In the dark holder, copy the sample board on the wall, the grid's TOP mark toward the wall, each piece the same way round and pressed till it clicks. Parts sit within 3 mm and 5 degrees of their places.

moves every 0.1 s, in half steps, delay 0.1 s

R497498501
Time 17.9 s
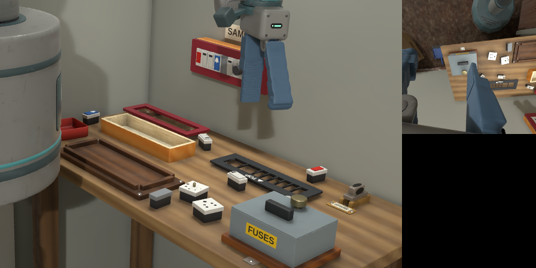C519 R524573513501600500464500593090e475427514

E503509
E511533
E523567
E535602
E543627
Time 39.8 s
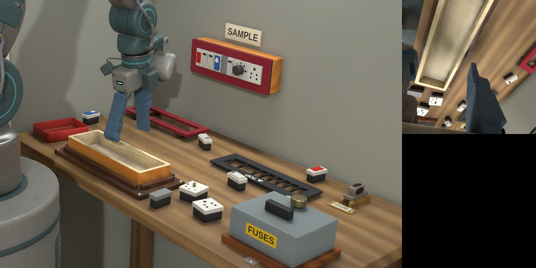C519 R476620605508599515544483588090e434483549

R559504484500416500500
R560510482500412500500
R566512480500404500500
R572514479502396500500
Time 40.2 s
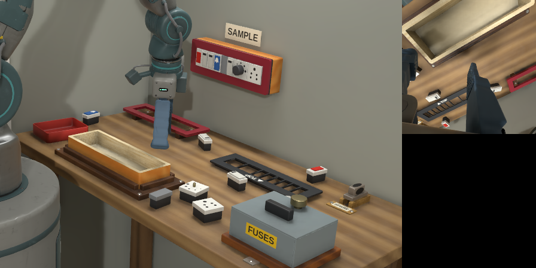C519 R486622603499599517494483598090e441486549

R576514477502392500500
R578514477502390501500
R577514475500388500500
R578516475500388500500
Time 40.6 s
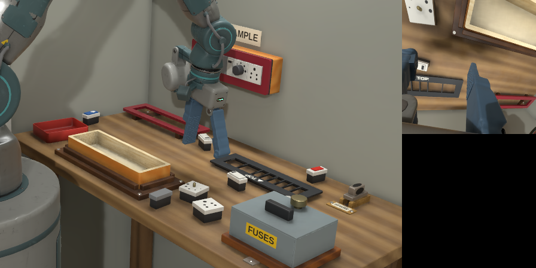C519 R504625598486598511422482560090e458495552

R579516475500388500500
R582514476501390502500
R581514476498390501500
R578514475498394500500
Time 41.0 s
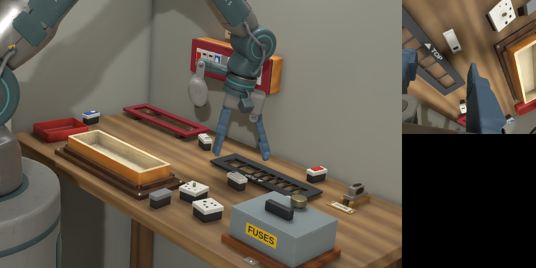C519 R518628594481598500402481497090e468503555

R569512478500404500500
R559510481500420500500
R539514489499446497500
R522516493499468497500
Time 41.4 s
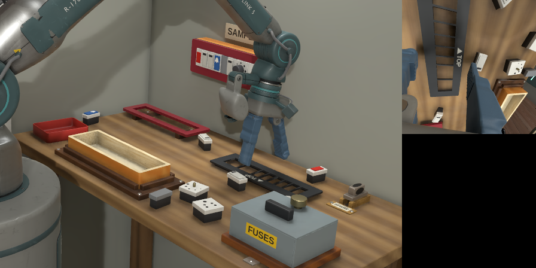C519 R533632590485598488424480438090e477513558

R508512496
hold
R499498499500500500500
hold
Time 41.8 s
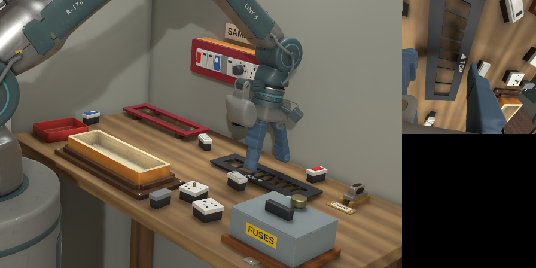C519 R534633590486598487428481433090e477514559

hold
hold
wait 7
R496512499
R496528499501500499500
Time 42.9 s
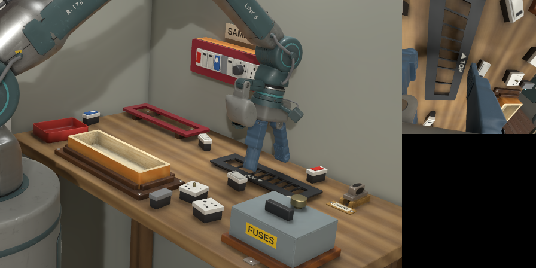C519 R534634590486598487428481433090e478515559

R497540497
R500536497
R497522497
hold
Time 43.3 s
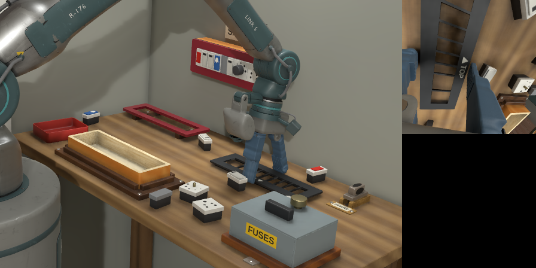C519 R534641590486598487428481433090e480518560

hold
R499498499500500500460
R499498499500500500460
R499498499500500500460
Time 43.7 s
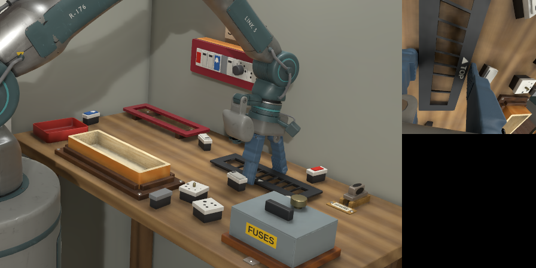C519 R534641590486598487428481433085e480518560

R499498499500500500460
R500498497500500500490
R500498497500500500490
R499498499500500500490
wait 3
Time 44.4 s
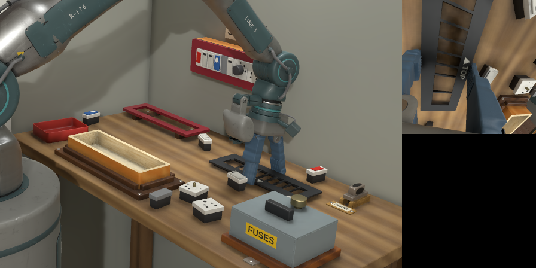C519 R534641590487598487428481433084e480518560

hold
R496476499500504500500
R493452499500510500500
R480436504500524500500
R465442507500542500500
R447456512500566500500
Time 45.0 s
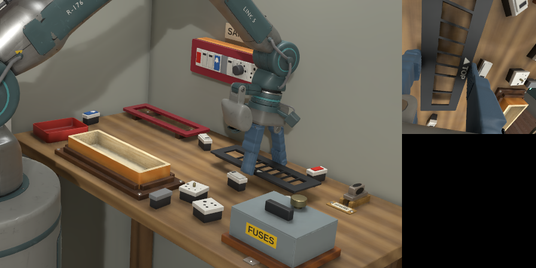C519 R532634590486598488423481439084e477514558

R434470516500586500500
R423480520500600500500
R418486521500606500500
R417490521500608500500
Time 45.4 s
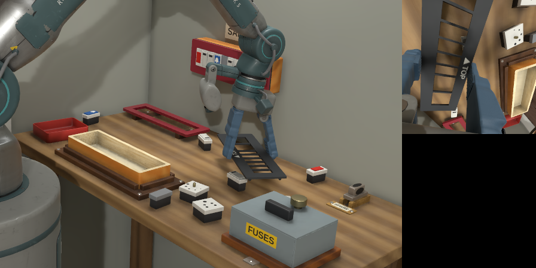C519 R518628594482598499402482498084e467503555

R417492520500608500500
R418492520502608499500
R420490519502608499500
R422490519500608500500
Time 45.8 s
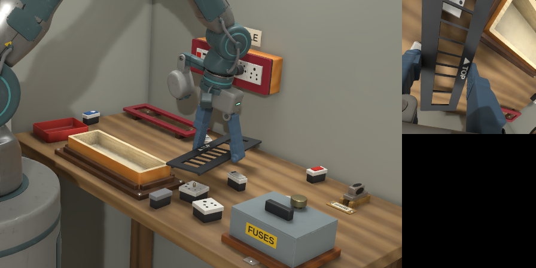C519 R502627599486598512427482566084e456494552

R423490519500608500500
R424492517500604500500
R426490515501600498500
R432490515500592500500
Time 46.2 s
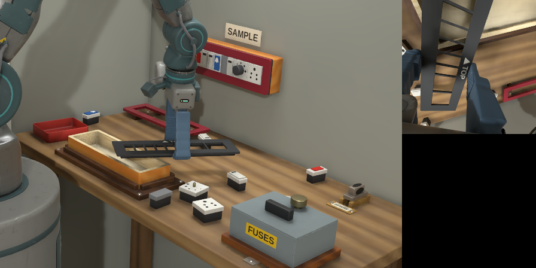C519 R488626602496598518483482597084e446489551

R440492514502584500500
R445494513502578500500
R447494510500574500500
R452496507500566500500
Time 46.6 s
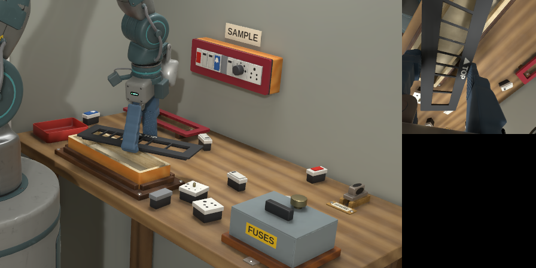C519 R474625605508598517547481586084e434484551

R467508504500546500500
R480518501501528502500
R492514500
hold
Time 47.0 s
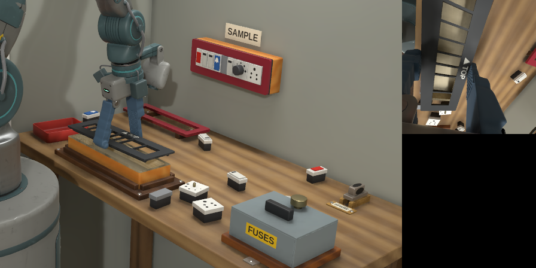C519 R468627607513598514569481570084e432485553

R499496499500500500500
hold
hold
hold
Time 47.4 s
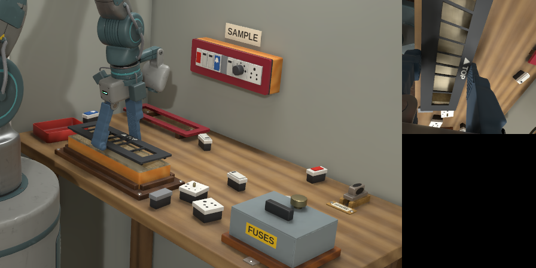C519 R468627607512598514570482569084e432485554

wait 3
R499502496501502499500
R499506493
R497514494501502499500
R499518496
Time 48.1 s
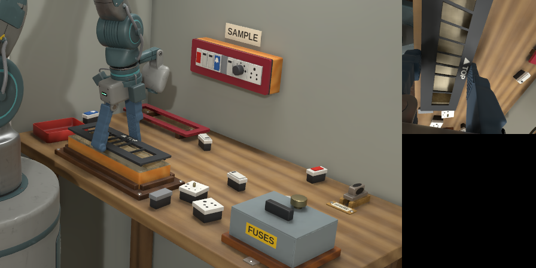C519 R468628606513598514571481568084e433485555

R499514499
hold
hold
hold
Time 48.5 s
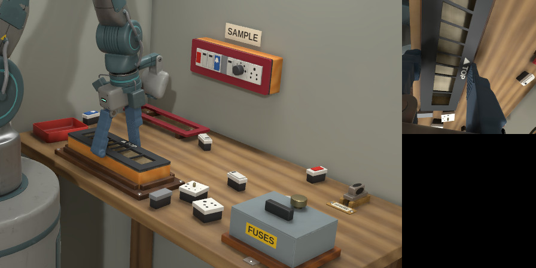C519 R468631606513598514571481568084e434486556

R500504497501500499500
R500512497503500497500
R500520497504500496500
R500524497507500493500
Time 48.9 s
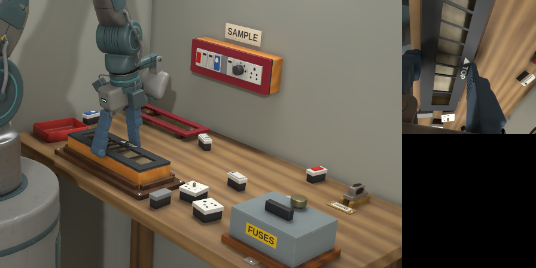C519 R468631606513598514571481568084e434487557

R500526497
hold
hold
R500514497
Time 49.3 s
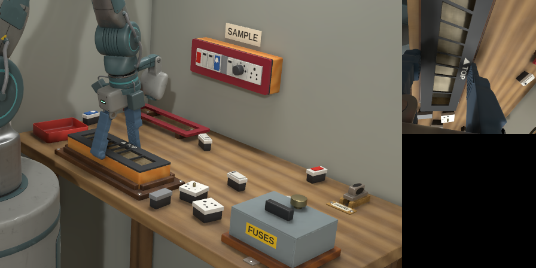C519 R468632606514598515571479568084e434487557

R500506497
R500496497
R500488497
hold
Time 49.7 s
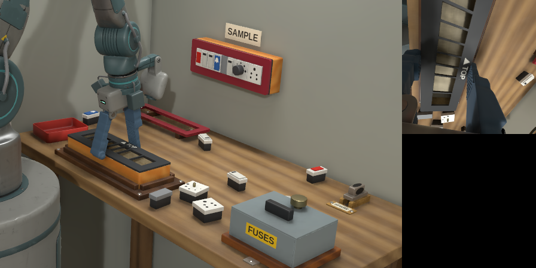C519 R468632606515598516571478567084e433486556

R499490499
hold
hold
hold
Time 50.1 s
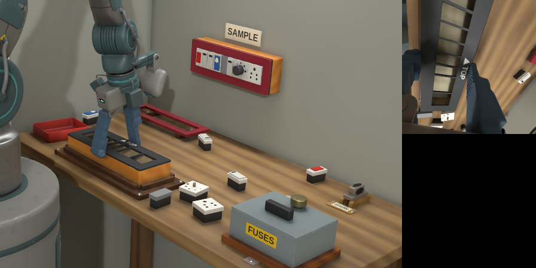C519 R468630606516597516570477567084e433486556

R499502496497500503500
R499508496494500506510
hold
hold
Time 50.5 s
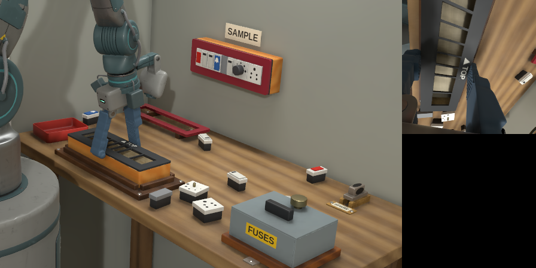C519 R468632606514598514571480568085e434487557

hold
hold
R500498500
hold
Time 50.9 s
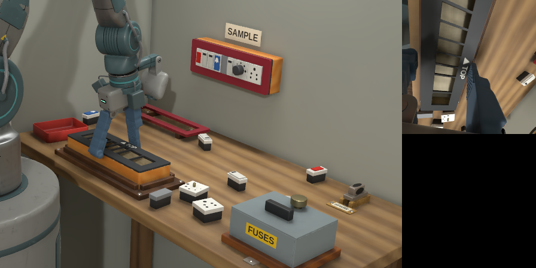C519 R468632606514598514571480568090e434487557

R500498500
hold
hold
R501476496
R504456490500496500500
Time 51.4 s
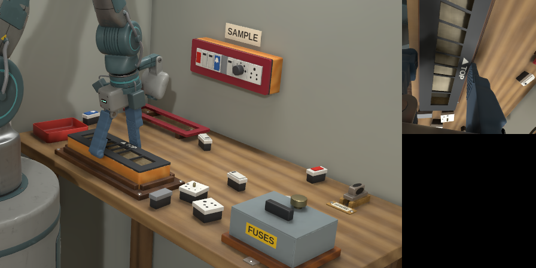C519 R468631607514598514571481568090e433486556

R512446479499486501500
R521456464497476503466
R536472446496462504500
R547490427494448505500
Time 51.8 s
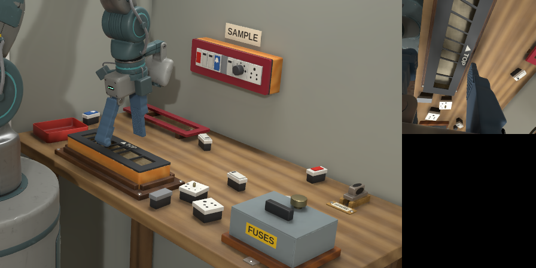C519 R472622602511598514563482576089e431483549

R561504409491434504500
R570510396490424504500
R575512386488418503500
R579514380487416500500
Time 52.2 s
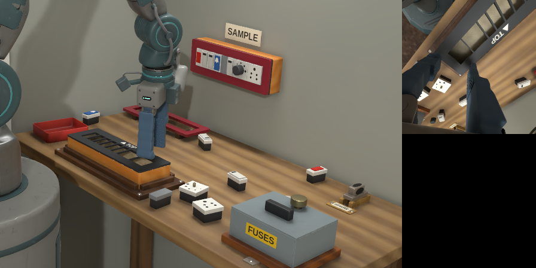C519 R486624581501599511515489598056e441483540

R579514381488418498500
R576514386488420496500
R564512402488432496500
R551510423489446495500
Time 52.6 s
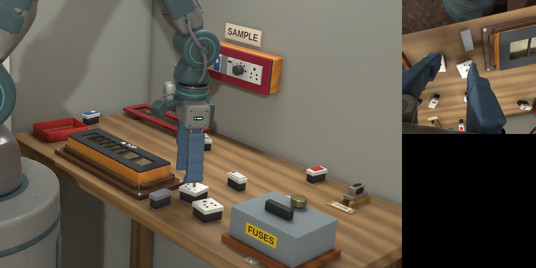C519 R501627559498600504462495592056e451486534

R534512449492464494500
R520514470495478497500
R508512486497490498500
hold
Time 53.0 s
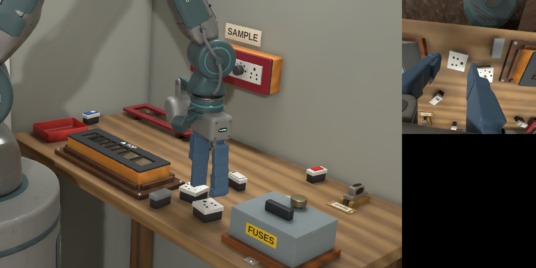C519 R507629552499600501446499584056e455487533

hold
hold
hold
hold
hold
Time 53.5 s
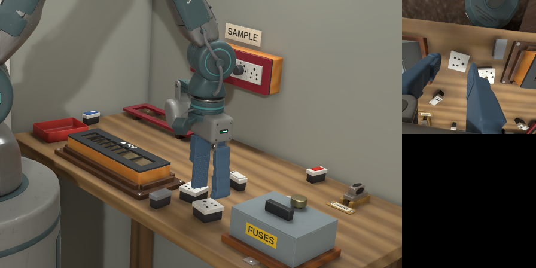C519 R507630551500600500446500584056e455488533

R499498502
hold
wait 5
R500512500500498500500
R500524500
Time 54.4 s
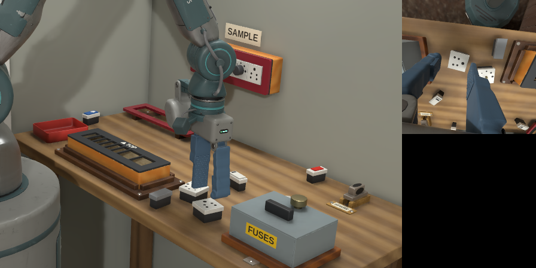C519 R507630552500600500446500584056e455488533

R500532500500498500500
R500530500500498500500
R498528499
R498526499
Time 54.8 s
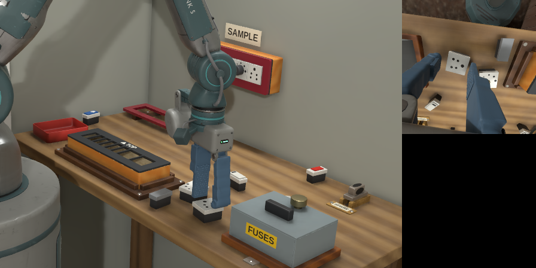C519 R507635552500600500445500583056e460491535

R498516499
hold
hold
R498496499500500500460
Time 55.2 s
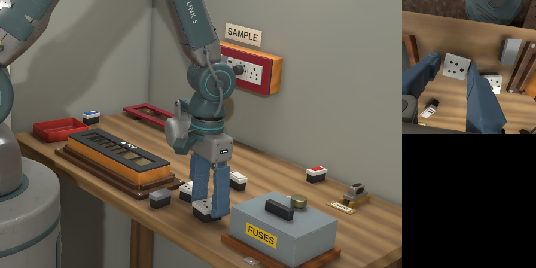C519 R507639552500600500444500583056e463493536

R498496499500500500460
R498498499500500500460
R497498501500500500460
R497498501500500500490
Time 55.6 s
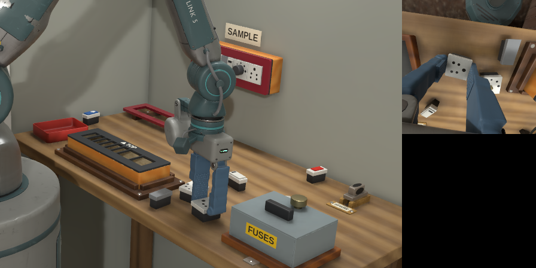C519 R507639552500600500444500583044e463493536

R498498499500500500490
R498498499500500500490
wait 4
R497476501500502500500
R494454506500506500500
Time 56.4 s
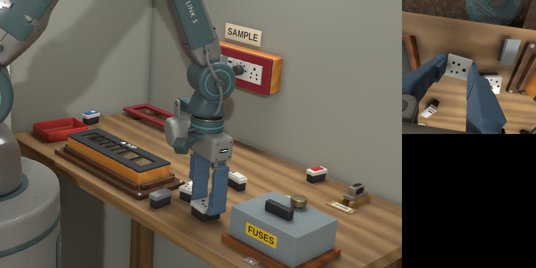C519 R507639552499600500445500583043e462492536

R486436517500518500500
R476438530500534500500
R463448548500556500500
R448462564500574500500
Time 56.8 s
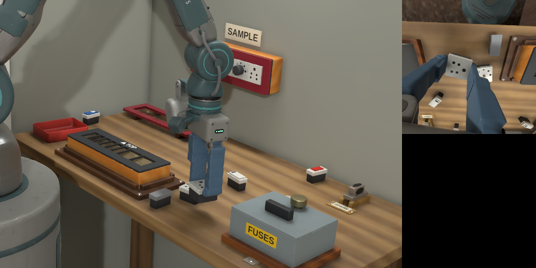C519 R504627556500600500459500591043e451486535

R434472580499590502500
R429476589500600502500
R427478588502602502500
R432480583504596501500
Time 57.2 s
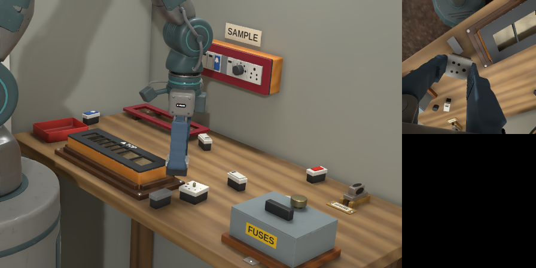C519 R491622572499600499522501598043e442483540

R444484568504580501500
R458490553503562501500
R473504531501540502500
R483514517501522502500
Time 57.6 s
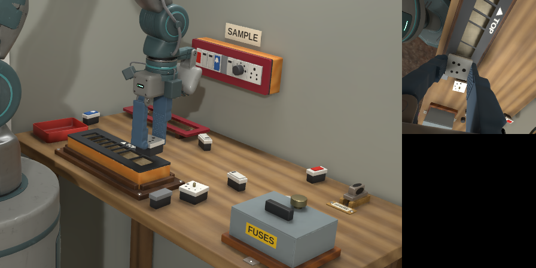C519 R481620585499600501567500574043e437483543

R491514505
hold
hold
hold
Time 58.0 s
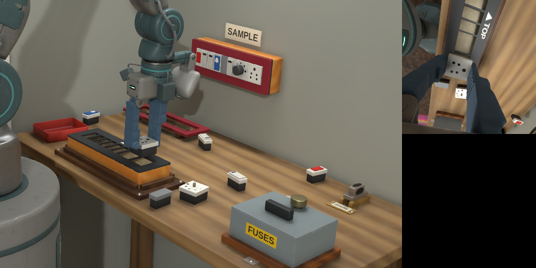C519 R479622587499600502572500570043e438483545

hold
hold
hold
R500498497
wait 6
R500502497499502499500
R499508496
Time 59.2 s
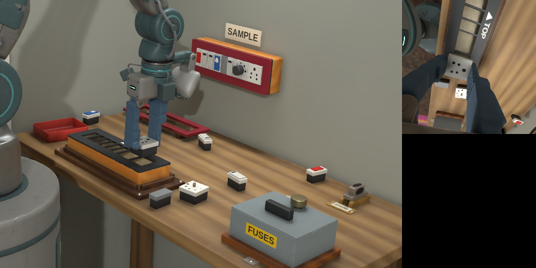C519 R480622586499600502572500570043e438483545

R497516497499502499500
R497522497
R499528499
R499526499
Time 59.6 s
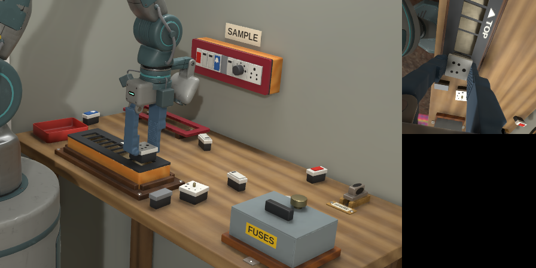C519 R479626586499600501572500569043e440485547

R499516499
hold
hold
hold
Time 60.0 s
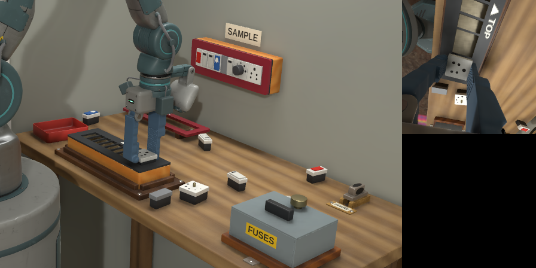C519 R479629586499600501572500569043e442486549

hold
R500498497500500500510
R500498497500500500508
hold
hold
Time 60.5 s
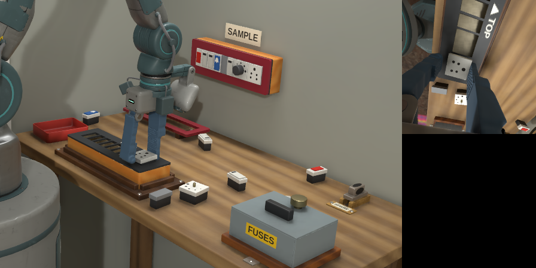C519 R480629586499600501572500569053e442486549

R499492499
R499482499
R499474499
R499472499
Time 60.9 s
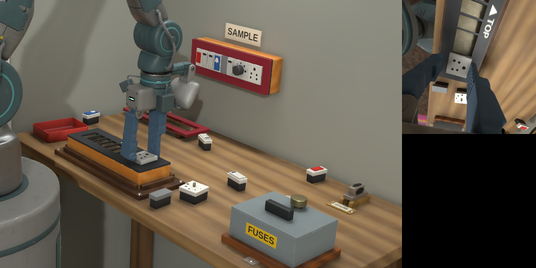C519 R480627586499600501572500569052e441485548

R493480493
R480490481499500499500
R472502474
R475512477
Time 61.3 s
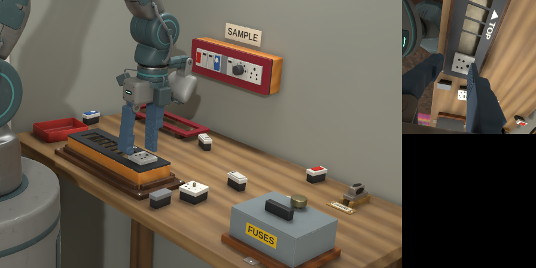C519 R477625583500600500572500569052e437483545

R487520488
R493526493
R499522499
hold
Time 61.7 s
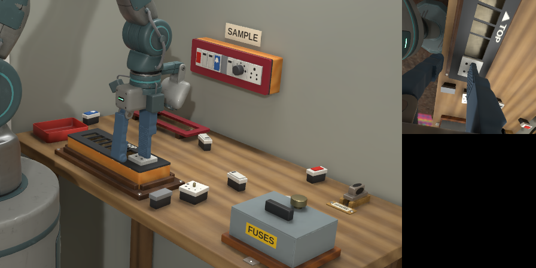C519 R475627582501600501572499569052e438484546

R497518497
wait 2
R498496496
R501474496
R511456494499498501500
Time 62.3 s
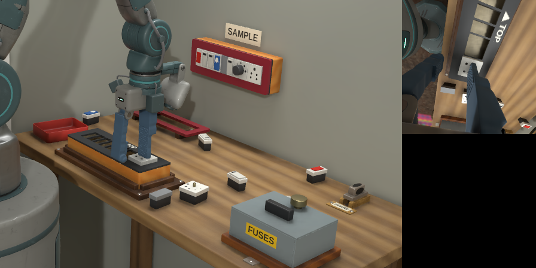C519 R475627582500600500572500569052e437483545

R524448490500496500505
R544468484500494500500
R562490477500492500500
R589516470500488500500
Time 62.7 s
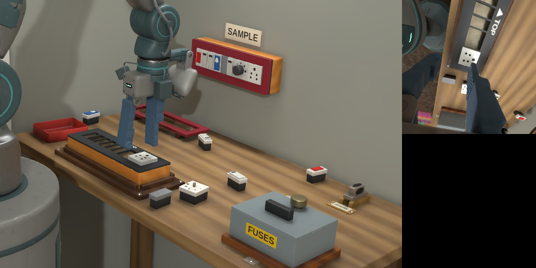C519 R482620580500600500570500571057e438482541

R604530464500486500500
R602536463499486499500
R584530469499488498500
R556526479500492497500
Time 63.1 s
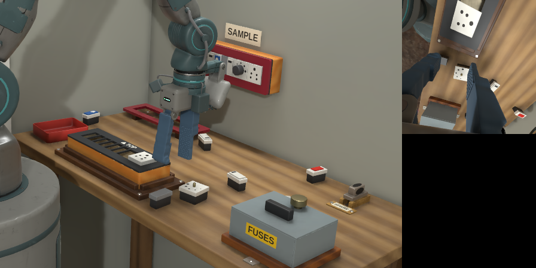C519 R501626573499600500563500577057e452488542

R531522488500494497500
R512514496
R503504498
hold
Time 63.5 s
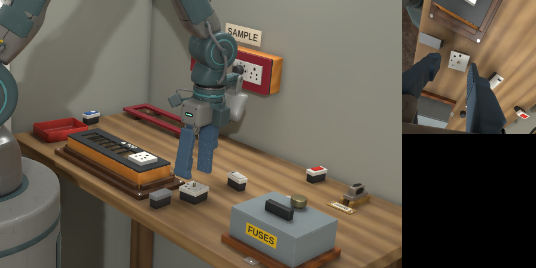C519 R508630571500600500560500580057e456491543

hold
hold
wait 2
R499516498
R500536497500502500500
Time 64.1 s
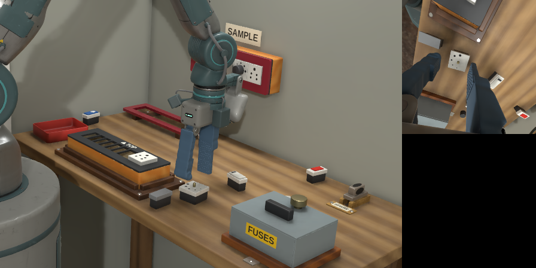C519 R508630571500600500560500580057e457491543

R500546497
R499540498
R497524500
hold
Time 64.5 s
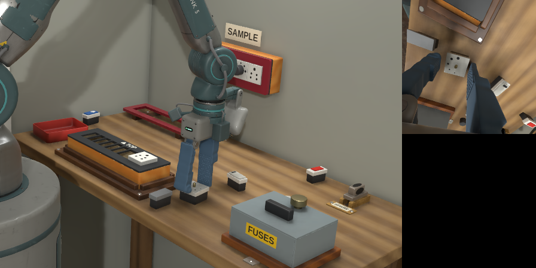C519 R508638571500600500561500579057e461495546

hold
R499498498500500500460
R499498498500500500460
R499498498500500500460
